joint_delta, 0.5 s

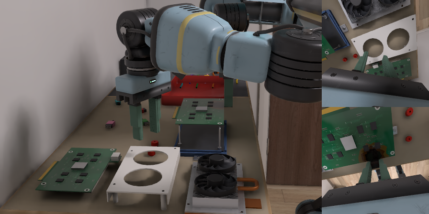R joints 128 8 -90 104 -84 90 -77, 406 39 89, 0 0 -100, -12 -99 0, 21. L joints 123 40 -82 81 90 -98 1, 601 270 102, 0 0 -100, 64 77 -1, 40. Torso joints 328. Base. Camera 537 1070 409, 4 -95 -31, -100 -3 -4

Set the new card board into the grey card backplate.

R505499506497506505499488 L502369503286472502629500 B500500500
